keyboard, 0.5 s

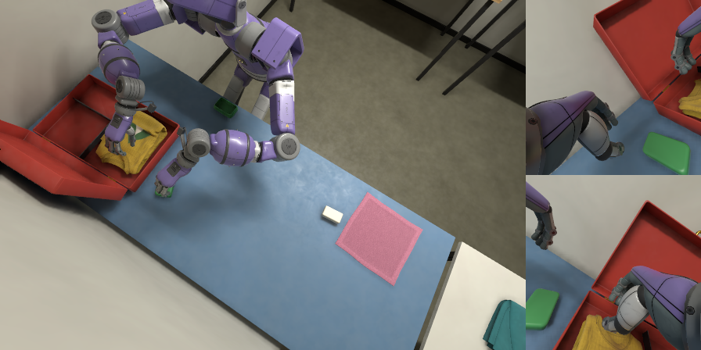R -424 937 414, -6 97 -22, -51 -22 -83, 31, tips 15 24 125, 21 70 126, 4 71 125, -12 71 122. L -260 937 283, -19 98 -11, 70 21 68, 32, tips 15 -24 124, 21 -70 125, 4 -70 126, -13 -71 121. Base. Camera 1899, 7 94 32, 100 -8 0

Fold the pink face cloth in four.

R> x1 B -7 23 0.1
